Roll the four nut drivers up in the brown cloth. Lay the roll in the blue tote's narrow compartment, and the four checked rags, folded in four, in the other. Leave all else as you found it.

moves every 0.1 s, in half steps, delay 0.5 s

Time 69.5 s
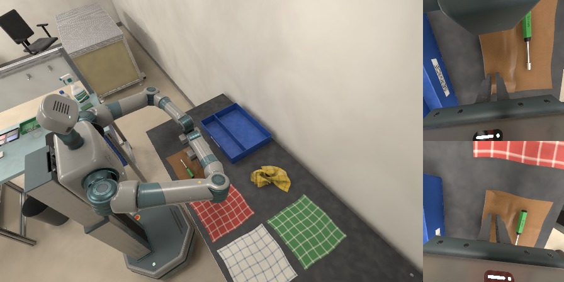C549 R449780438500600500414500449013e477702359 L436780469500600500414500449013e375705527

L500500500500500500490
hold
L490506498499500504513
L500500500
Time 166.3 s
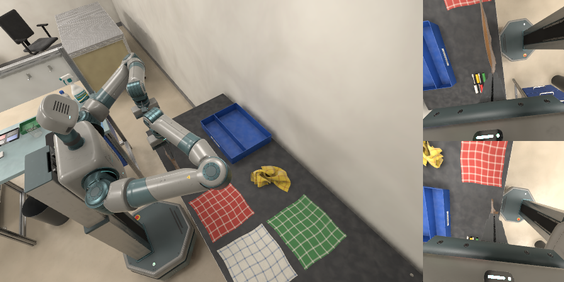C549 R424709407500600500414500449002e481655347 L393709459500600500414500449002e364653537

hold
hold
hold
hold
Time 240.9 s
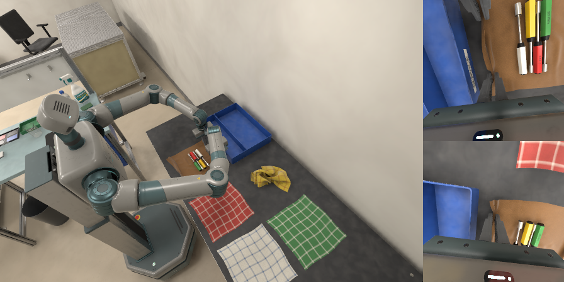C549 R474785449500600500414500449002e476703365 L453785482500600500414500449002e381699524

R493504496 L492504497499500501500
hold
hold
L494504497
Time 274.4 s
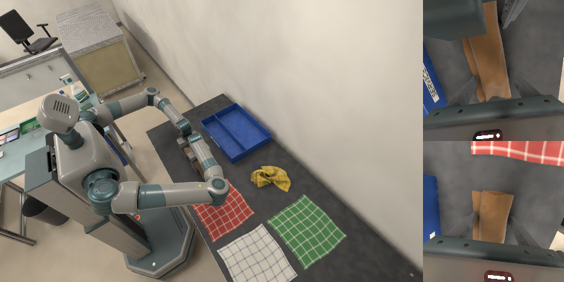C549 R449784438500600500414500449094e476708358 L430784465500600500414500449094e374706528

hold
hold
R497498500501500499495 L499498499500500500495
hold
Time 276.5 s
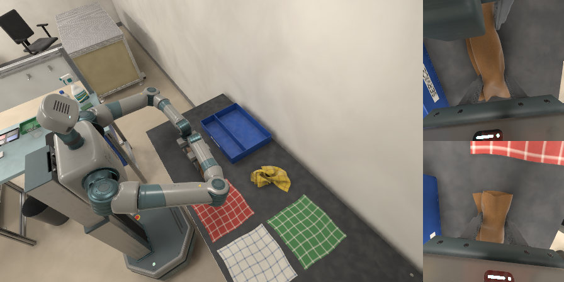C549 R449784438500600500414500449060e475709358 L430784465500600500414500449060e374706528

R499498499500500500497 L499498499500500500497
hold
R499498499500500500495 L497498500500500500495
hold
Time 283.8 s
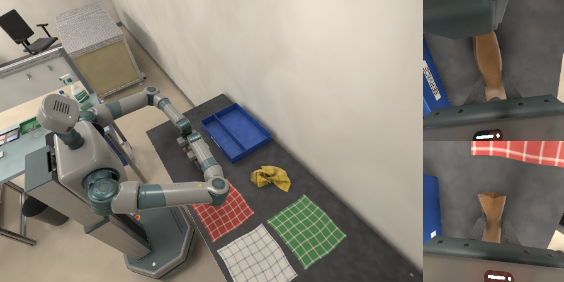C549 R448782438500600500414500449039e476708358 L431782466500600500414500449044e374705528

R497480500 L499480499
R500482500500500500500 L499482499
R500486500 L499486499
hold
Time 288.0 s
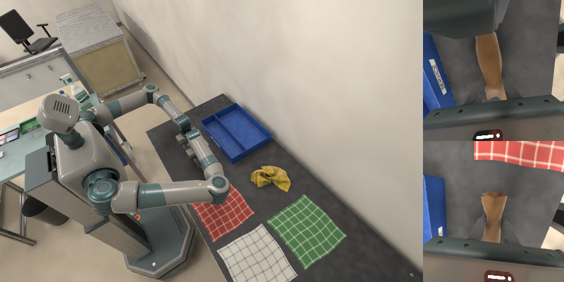C549 R449776438500600500414500449039e477704358 L431776466500600500414500449044e375702529

hold
hold
hold
hold
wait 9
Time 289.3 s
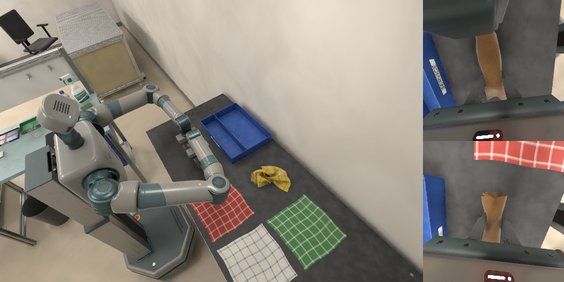C549 R449776438500600500414500449039e477704358 L431776466500600500414500449044e375702529

hold
hold
hold
hold
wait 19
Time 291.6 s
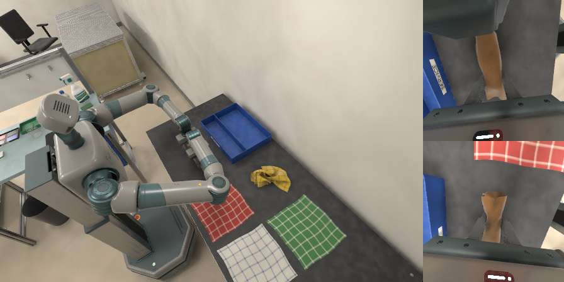C549 R449776438500600500414500449039e477704358 L431776466500600500414500449044e375702529

hold
hold
hold
hold
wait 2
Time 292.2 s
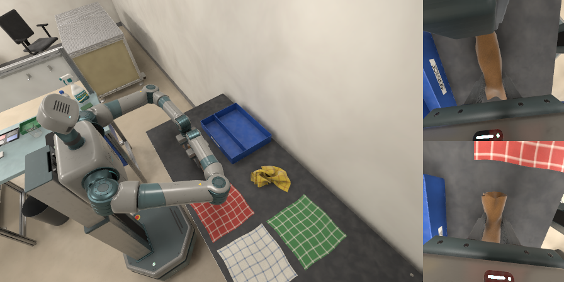C549 R449776438500600500414500449038e477704358 L431776466500600500414500449044e375702529

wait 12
R497496500 L499496499
R500490500 L500490500
R503480503 L503480503
R507466507 L508468506
R511458511 L511458509
R517454514 L515454513e507468504
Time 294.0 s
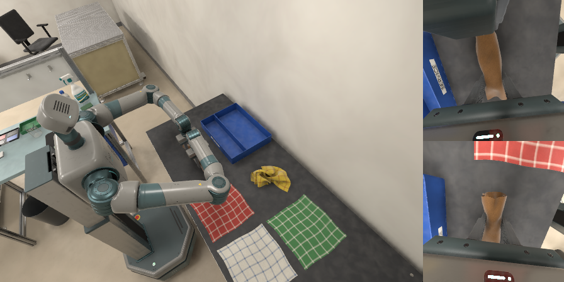C549 R449776438500600500414500449038e477704358 L431776466500600500414500449044e375702529

R521454519 L520454517e507466504
R527456524 L527458524
R534462532 L534462529
R541466539e501472530 L541468536
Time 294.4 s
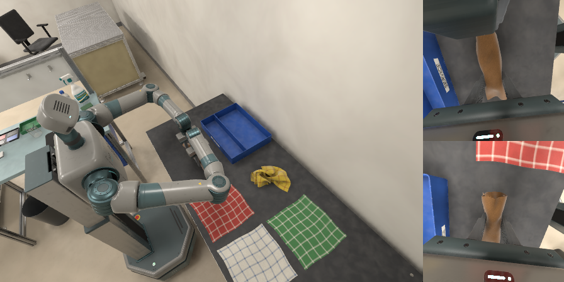C549 R450772439500600500414500449038e477702359 L432772467500600500414500449044e375699529

R545472543e498476535 L546472542
R549476547e497476537 L549476544
R550480549 L550480546
R550484549 L549486547
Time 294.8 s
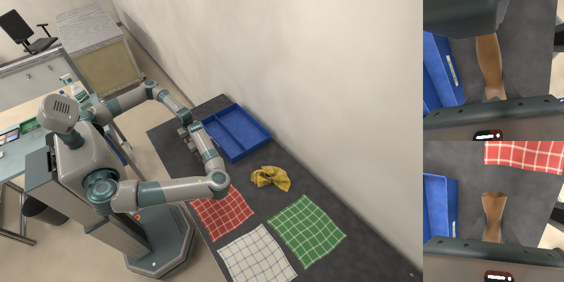C549 R454765443500600500414500449038e478697361 L437765471500600500414500449044e376694530

R550488549 L550490549
R549492550 L550492549
R550496552 L549496550
R549498553 L547498551
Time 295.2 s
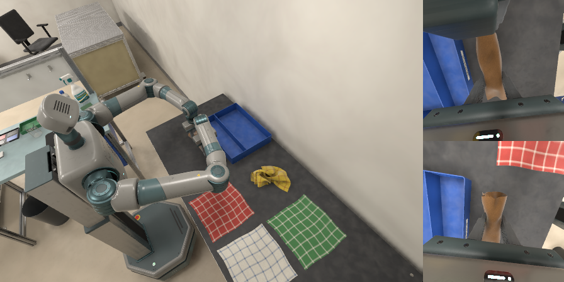C549 R462761451500600500414499449038e478693367 L445761479499600500414499449044e377690530

R549498553 L547500551
R547498551 L547500551
R548500549 L550500549
R546504542 L546504542
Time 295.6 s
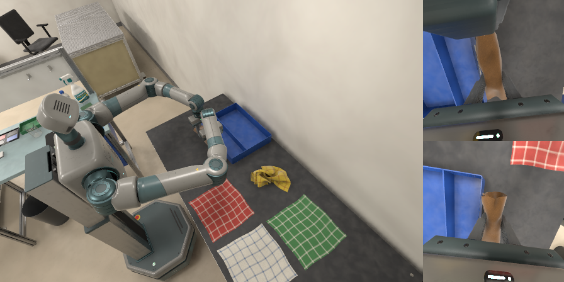C549 R471760460499600500414499449038e476692375 L454760488499600499414499449044e379689528

R542508532 L542508532
R534516520 L534516520e524506476
R525520514 L527522513e523506478
R518520507 L518522507
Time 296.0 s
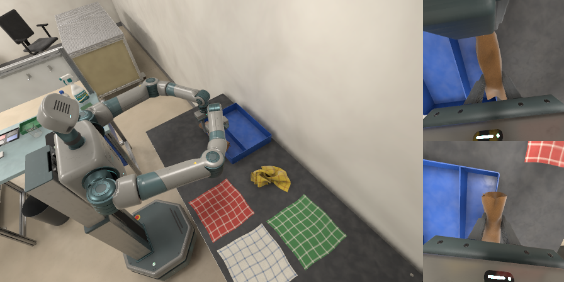C549 R480761469499600500414499449038e472691384 L462760497499600499414499449044e382689526

R511516506500500500505 L511518506
hold
R500502500500500500505 L500504500
R499498499501502499505 L499498499501500499495
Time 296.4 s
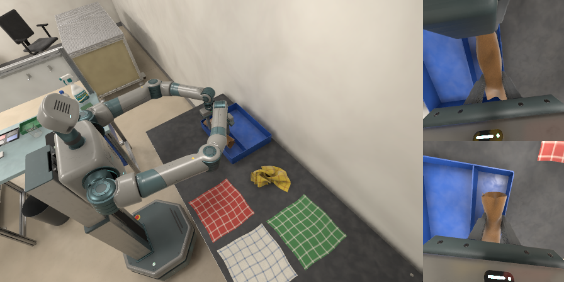C549 R486763474500600500414500449038e469691390 L469763502499600499414499449044e386689522

hold
L499498496500500500495
L497498497
hold
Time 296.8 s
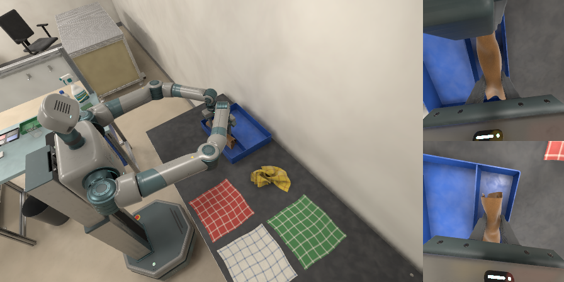C549 R488766475499600500414499449035e468693392 L471766503500600500414500449040e387690521

hold
L497496497500500500495
hold
R499498496500500500500
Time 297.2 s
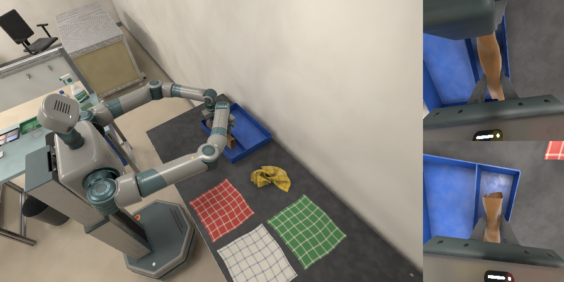C549 R488766475500600500414500449035e468693391 L471766503500600500414500449036e387690521

hold
L497496497500502500495
hold
hold
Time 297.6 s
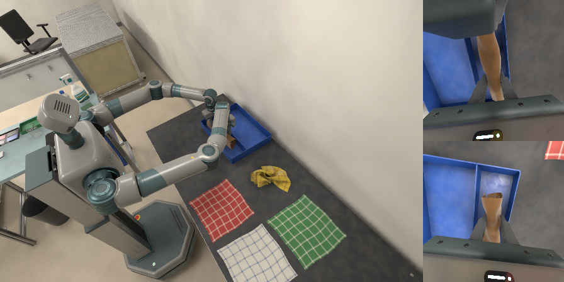C549 R488766475500600500414500449035e468693391 L471766503500600500414500449034e387690521

L499496499
R499496499 L499496499500500500495
hold
hold
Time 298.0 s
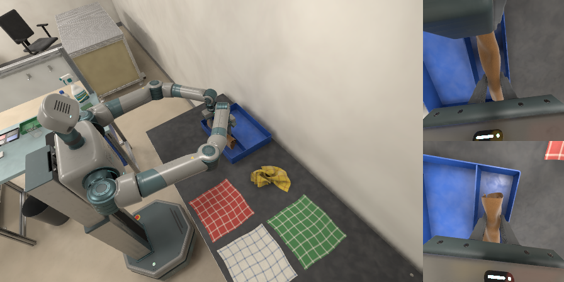C549 R488766475500600500414500449035e468693391 L471766503500600500414500449033e387690521

hold
hold
hold
hold
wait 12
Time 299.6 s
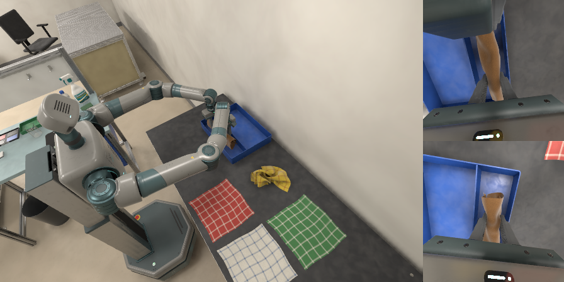C549 R488766475500600500414500449035e468693391 L471766503500600500414500449032e387690521

hold
R493512496 L494510494
R490526493 L492526494
R487540493e494518506 L490538493
R490540493e494516508 L492538494
R494536497e490518510 L496534496
R499528499 L499528499
R501522501 L504522501
R506518503 L508516503
R510516504 L510514504
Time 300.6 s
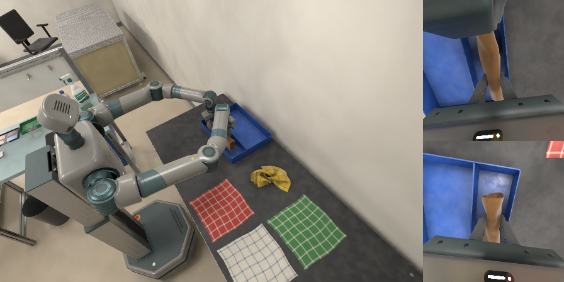C549 R487771474500600500414500449035e468695391 L470771502500600500414500450032e387693521

R511514506 L513512504
R513514507 L514518506
R513516507 L515520507
R514518509 L515522507
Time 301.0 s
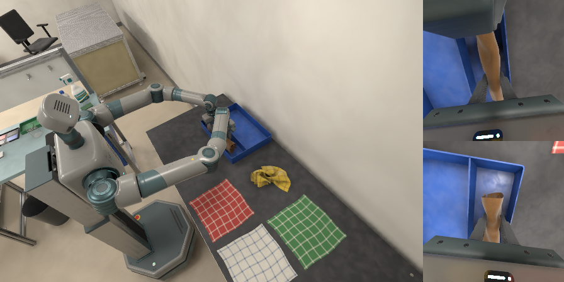C549 R487776474500600500414500449035e467698392 L470776502500600500414500450032e387696520

R514522509 L515520507
L510516504
L507514501
R503520503
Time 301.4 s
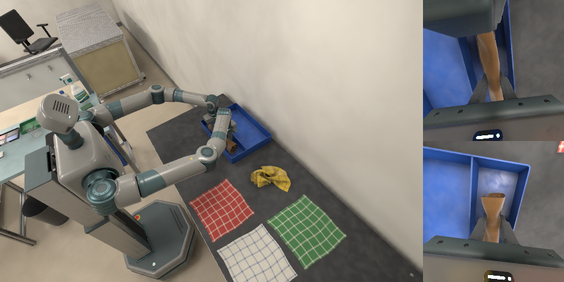C549 R489778475499600500414499449035e465698395 L472777504499600500414500449033e389697518

hold
L501510499501500499505
R499504501500500497505 L497504497500500500505
R496500499
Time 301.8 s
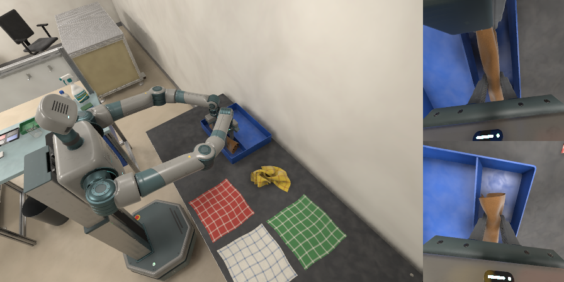C549 R491778476498600500414499449035e463698398 L474779505500600500414499449033e391698515

L496504496500500500505
L496504496500500500505
L494504497500500500505
hold
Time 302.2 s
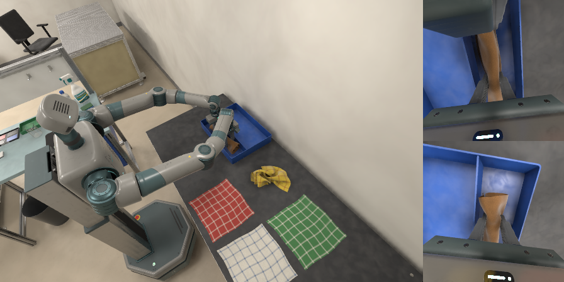C549 R492781477499600500414499449036e463699397 L475780505500600500414500449029e391698516

L494506497499498501505
hold
R496502499 L496508496
R497504500 L496510496
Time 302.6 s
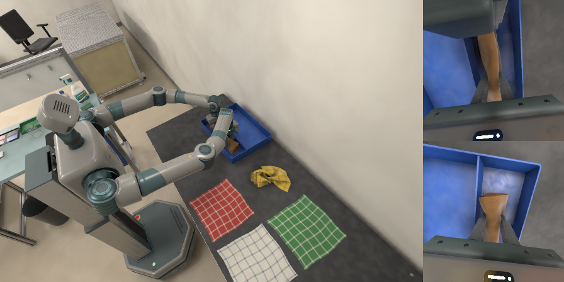C549 R492781477500600500414500449037e463699397 L475780505501600500414501449025e391698516

R497506500 L497512497
R497508500 L497514497
R499498499 L497498497500500500500
hold
